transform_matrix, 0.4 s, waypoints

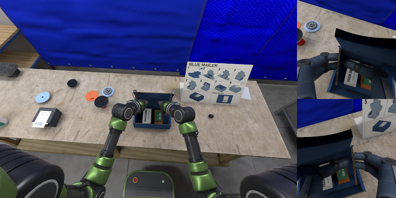R 540 -95 1070, 65 -10 -76, -20 -98 -4, 6, tips 0 -2 125, 12 20 129, -12 22 129. L 541 87 1070, 65 9 -76, 19 -98 4, 9, tips 0 3 125, 12 -22 129, -12 -23 129. Base. Head 3 57. Camera 102 3 1792, 54 3 -84, 5 -100 0
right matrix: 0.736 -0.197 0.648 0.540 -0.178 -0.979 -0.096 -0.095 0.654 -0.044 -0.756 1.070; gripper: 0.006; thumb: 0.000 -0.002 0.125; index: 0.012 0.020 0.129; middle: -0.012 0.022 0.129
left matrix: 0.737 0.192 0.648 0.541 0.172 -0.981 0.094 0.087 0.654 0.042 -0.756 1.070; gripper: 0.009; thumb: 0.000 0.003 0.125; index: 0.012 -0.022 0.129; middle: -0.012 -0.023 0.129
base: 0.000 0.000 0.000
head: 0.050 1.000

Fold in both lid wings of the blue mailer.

right matrix: 0.547 -0.157 0.822 0.521 -0.179 -0.981 -0.069 -0.096 0.818 -0.109 -0.565 1.055; gripper: 0.000; thumb: 0.000 0.004 0.122; index: 0.012 0.009 0.126; middle: -0.012 0.015 0.127
left matrix: 0.549 0.145 0.823 0.521 0.173 -0.983 0.058 0.086 0.818 0.110 -0.565 1.055; gripper: 0.000; thumb: 0.000 -0.003 0.122; index: 0.012 -0.012 0.127; middle: -0.012 -0.015 0.127
